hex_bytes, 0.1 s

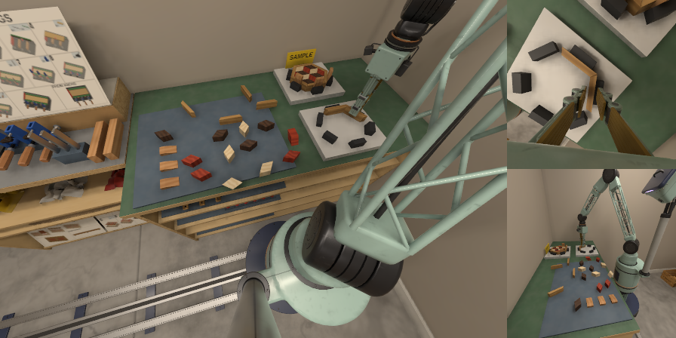R 443 502 579, 0 100 0, 71 0 70, 28. Base. Head -15 61. Camera 574, 0 87 49, 100 0 0

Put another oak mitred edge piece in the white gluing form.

8327E17A380080080ED71800800800800800
